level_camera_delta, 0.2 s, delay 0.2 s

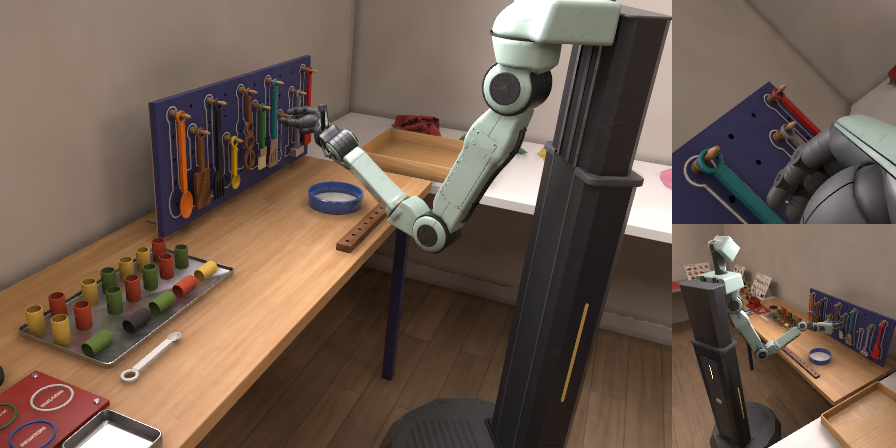R -112 504 1823, -90 9 43, 42 -8 90, 28, tips 20 33 149, 31 79 150, 8 80 150, -13 48 79. Base. Camera 744, 2 42 91, 100 -5 0

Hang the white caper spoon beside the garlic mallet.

R467520386506485476500t500500500i500500500r500500499 B500500500
